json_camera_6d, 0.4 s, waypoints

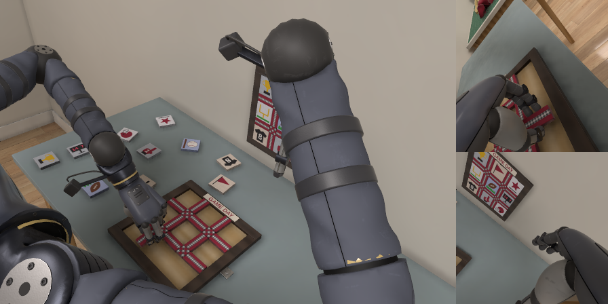R 113 0 566, -7 78 62, 64 -44 63, 96, tips 15 -12 123, 21 106 124, 4 106 125, -13 107 122, -28 104 102. L -188 191 839, 3 72 69, -71 -47 52, 20, tips 15 -29 125, 24 -65 125, 7 -65 125, -10 -41 59, -21 -41 53. Camera 721, 7 -78 -62
{"right": {"position": [0.113, 0.000, 0.566], "rotation": [-0.767, -0.439, 0.468, 0.638, -0.445, 0.628], "gripper": 0.096, "thumb": [0.015, -0.012, 0.123], "index": [0.021, 0.106, 0.124], "middle": [0.004, 0.106, 0.125], "ring": [-0.013, 0.107, 0.122], "little": [-0.028, 0.104, 0.102]}, "left": {"position": [-0.188, 0.191, 0.839], "rotation": [-0.699, 0.508, -0.504, -0.715, -0.468, 0.519], "gripper": 0.020, "thumb": [0.015, -0.029, 0.125], "index": [0.024, -0.065, 0.125], "middle": [0.007, -0.065, 0.125], "ring": [-0.010, -0.041, 0.059], "little": [-0.021, -0.041, 0.053]}}

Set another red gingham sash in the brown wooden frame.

{"right": {"position": [0.113, -0.001, 0.566], "rotation": [-0.767, -0.439, 0.468, 0.638, -0.445, 0.629], "gripper": 0.096, "thumb": [0.015, -0.012, 0.123], "index": [0.021, 0.106, 0.124], "middle": [0.004, 0.106, 0.125], "ring": [-0.013, 0.107, 0.122], "little": [-0.028, 0.104, 0.102]}, "left": {"position": [-0.191, 0.199, 0.845], "rotation": [-0.699, 0.496, -0.516, -0.715, -0.468, 0.519], "gripper": 0.006, "thumb": [0.017, -0.036, 0.124], "index": [0.023, -0.062, 0.125], "middle": [0.006, -0.063, 0.124], "ring": [-0.010, -0.042, 0.059], "little": [-0.021, -0.041, 0.053]}}
